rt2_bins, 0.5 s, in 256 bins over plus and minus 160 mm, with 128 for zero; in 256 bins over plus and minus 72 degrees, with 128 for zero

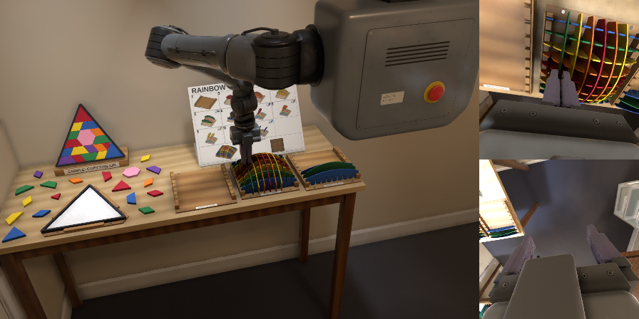R 465 -437 411, 0 0 -100, 0 -100 0, 94. L 401 235 90, 0 0 -100, -1 -100 0, 7. Base. Camera -777 505 840, 83 -18 -53, -23 -97 -4

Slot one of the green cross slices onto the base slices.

0 128 128 128 128 128 128 0 128 128 135 128 129 165 228 128 128 128
